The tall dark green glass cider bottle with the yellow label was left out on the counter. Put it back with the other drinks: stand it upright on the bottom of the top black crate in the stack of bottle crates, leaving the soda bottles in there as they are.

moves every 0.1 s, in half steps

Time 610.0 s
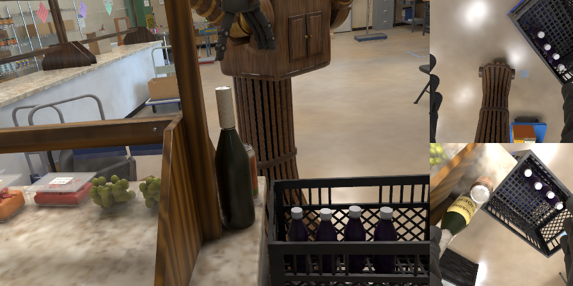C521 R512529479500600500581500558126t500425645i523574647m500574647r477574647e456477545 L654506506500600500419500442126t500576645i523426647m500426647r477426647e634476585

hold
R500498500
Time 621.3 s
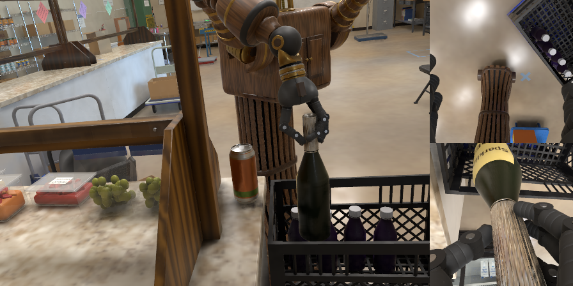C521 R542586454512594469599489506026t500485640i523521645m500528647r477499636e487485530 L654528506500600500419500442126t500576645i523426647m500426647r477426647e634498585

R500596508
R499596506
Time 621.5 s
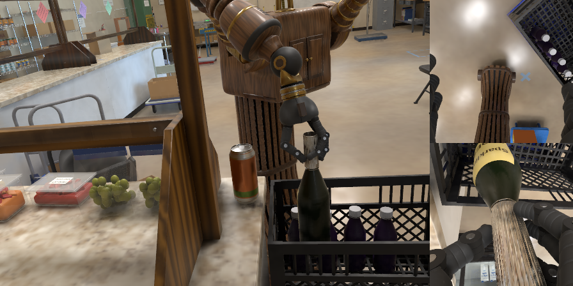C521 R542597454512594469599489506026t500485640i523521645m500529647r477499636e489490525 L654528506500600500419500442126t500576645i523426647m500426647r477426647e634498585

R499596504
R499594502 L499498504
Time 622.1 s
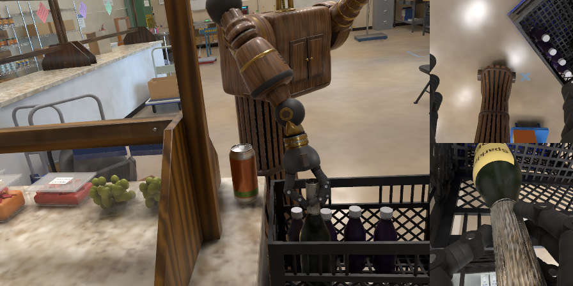C521 R543628454512594469599489506026t500485640i523521645m500529647r477499636e503503513 L654528506500600500419500442126t500576645i523426647m500426647r477426647e634497585

R499542504
R499534504
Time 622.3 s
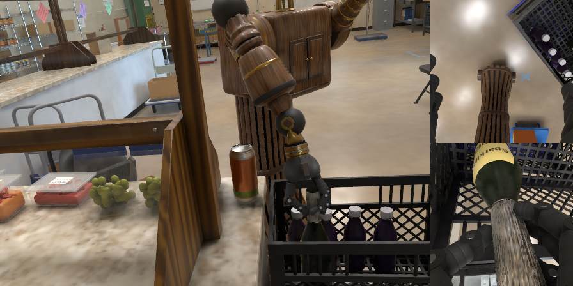C521 R543634454512594469599489506026t500485640i523521645m500529647r477499636e507506511 L654528506500600500419500442126t500576645i523426647m500426647r477426647e634497585

R499524504
R499516506
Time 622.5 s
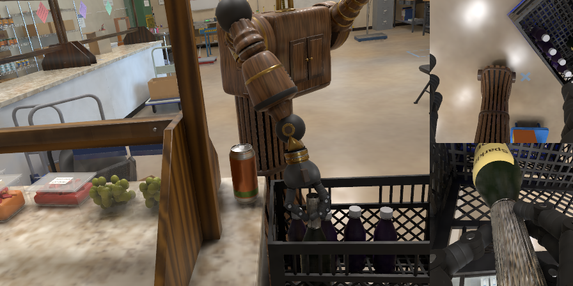C521 R543637454512594469599489506026t500485640i523521645m500529647r477499636e509509510 L654528506500600500419500442126t500576645i523426647m500426647r477426647e634497585

R501510504
R501504504
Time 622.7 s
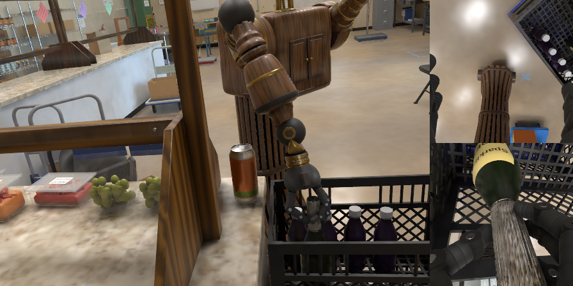C521 R543639454512594469599489506026t500485640i523521645m500529647r477499636e510510509 L654528506500600500419500442126t500576645i523426647m500426647r477426647e634497585

R499500504
R499496504
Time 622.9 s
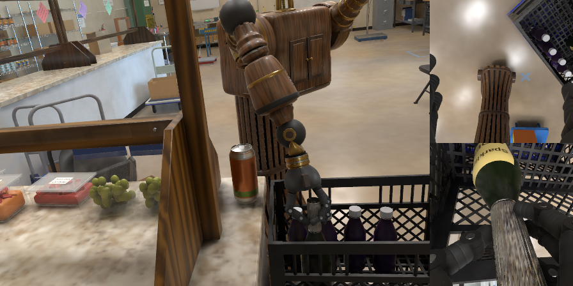C521 R543640454512594469599489506026t500485640i523521645m500529647r477498636e511511509 L654528506500600500419500442126t500576645i523426647m500426647r477426647e634497585

hold
hold
hold
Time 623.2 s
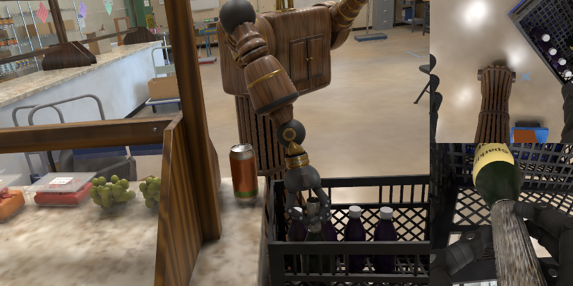C521 R543640454512594469599489506026t500485640i523521645m500529647r477498636e511511509 L654528506500600500419500442126t500576645i523426647m500426647r477426647e634497585

R499500502t500520489i500488496m500486497r500495498
R499498502t500507497i500496499m500495499r500498499
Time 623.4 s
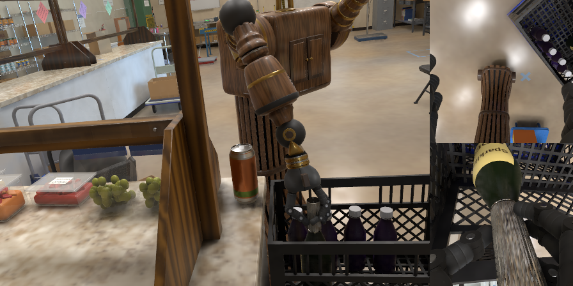C521 R543640454513594469599489506026t500485640i523521645m500529647r477498636e511511509 L654528506500600500419500442126t500576645i523426647m500426647r477426647e634497585

Rt500499500i500501500m500501500r500501500
R500496502t500498500i500502500m500502500r500502500
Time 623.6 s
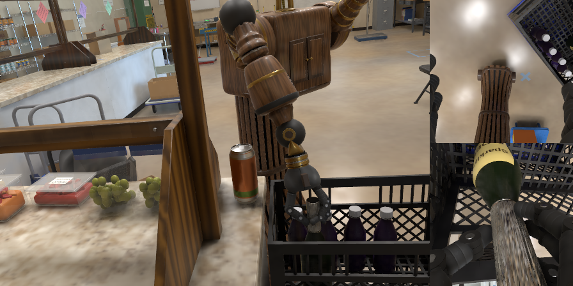C521 R543640454512594469599489506028t500484640i523522645m500530647r477499636e511511509 L654528506500600500419500442126t500576645i523426647m500426647r477426647e634497585

R500496502t500497500i500503500m500503500r500503500
Rt500497500i500504500m500504500r500504501
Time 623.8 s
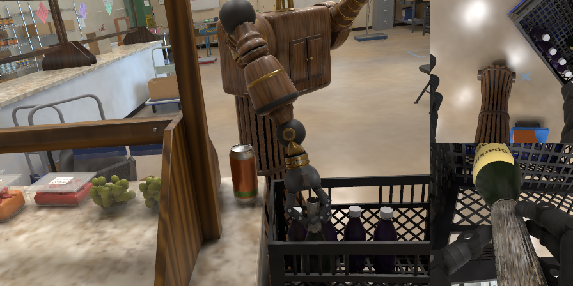C521 R543640454512594469599489506031t500483640i523524645m500531647r477500636e511511509 L654528506500600500419500442126t500576645i523426647m500426647r477426647e634497585

R499494502t500483503i500514500m500511499r500523507 L500498502
R499492502t500478504i500522501m500513500r500536509
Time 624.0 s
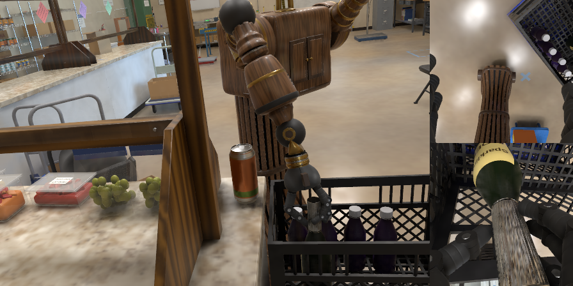C521 R543639454512594469599489506038t500479641i523528645m500535647r477506638e511511509 L654528506500600500419500442126t500576645i523426647m500426647r477426647e634498585

R500490502t500480504i500517501m500508500r500539508
R500488502t500487502i500507501m500502500r500540502
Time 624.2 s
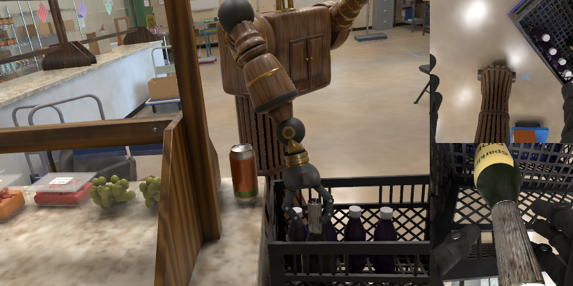C521 R543638454513594469599489506060t500465644i523542646m500543647r477531645e510510509 L654527506500600500419500442126t500576645i523426647m500426647r477426647e634498585

R500478500t500493501i500499500r500516501
R499466502t500496500r500501500
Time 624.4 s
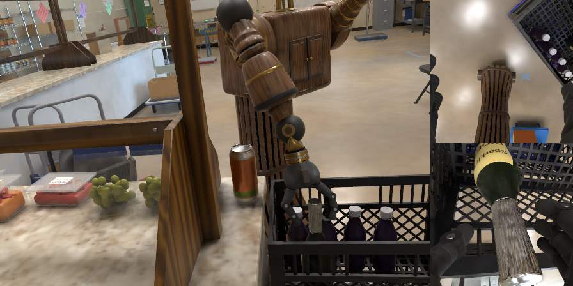C521 R543636454513594469599489506064t500460645i523542647m500542647r477550646e509509510 L654528506500600500419500442126t500576645i523426647m500426647r477426647e634498585

R498452507r500492501
R499440513m500499500r500493501
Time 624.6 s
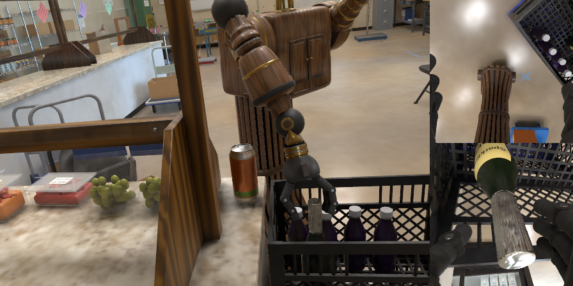C521 R543631455513594469599489506066t500459645i523541646m500542647r477545646e505506512 L654528506500600500419500442126t500576645i523426647m500426647r477426647e634498585

R499430521
R499426531
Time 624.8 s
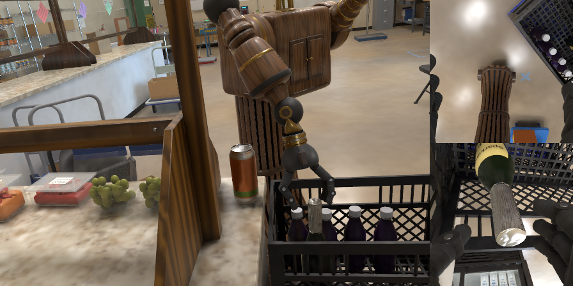C521 R542624457513594469599489506066t500458645i523541646m500541647r477542647e499502515 L654528506500600500419500442126t500576645i523426647m500426647r477426647e634498585

R498428542
R498434550
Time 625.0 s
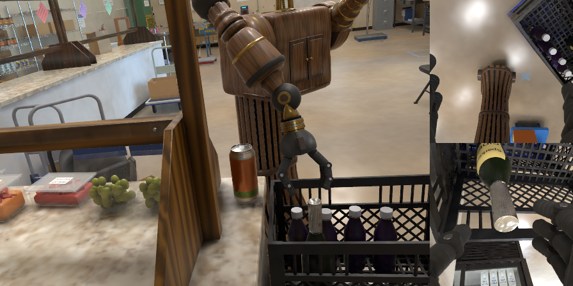C521 R542616461513594469599489506066t500458645i523541646m500541647r477541647e492498519 L654528506500600500419500442126t500576645i523426647m500426647r477426647e634498585

R497448548
R496464542
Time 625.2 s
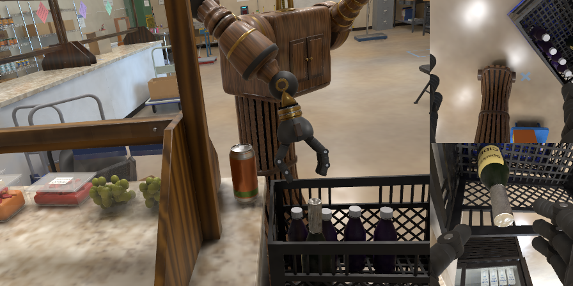C521 R542610467513594469599489506066t500458645i523541646m500541647r477541647e484497523 L654527507500600500419500442126t500576645i523426647m500426647r477426647e634498585

R497478532
R499488521
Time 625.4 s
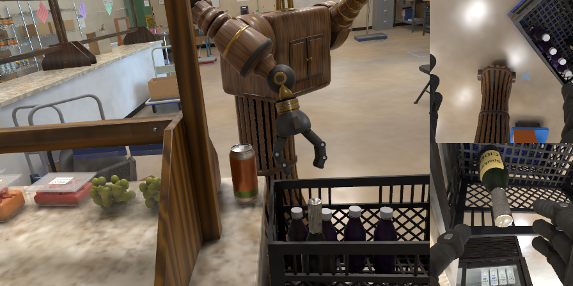C521 R542607470513594469599488506066t500458645i523541646m500541647r477541647e479498525 L654527507500600500419500442126t500576645i523426647m500426647r477426647e634498585

R500494510
hold
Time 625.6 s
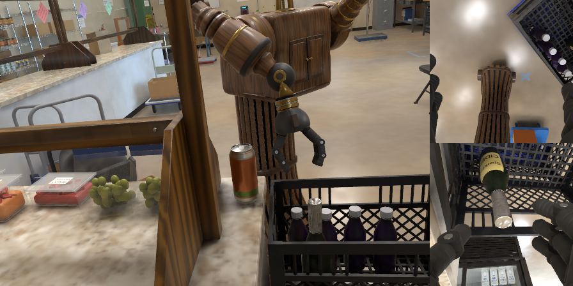C521 R542606472513594469599489506066t500458645i523541646m500541647r477541647e477498526 L654528506500600500419500442126t500576645i523426647m500426647r477426647e634498585

hold
hold
